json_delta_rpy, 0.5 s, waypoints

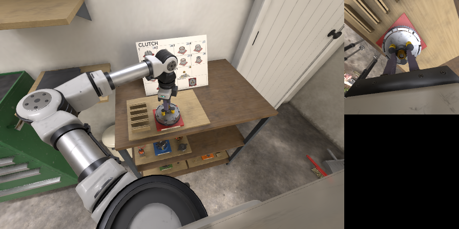R 682 -131 115, 0 1 -100, 86 -51 0, 28. Camera 243 -22 591, 61 -18 -77, -29 -96 0

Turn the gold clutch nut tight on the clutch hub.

{"arm": {"position": {"x": -0.2, "y": 0.4, "z": -0.3}, "rotation": {"roll": -0.1, "pitch": -0.4, "yaw": 12.5}, "grip": 0.00}}
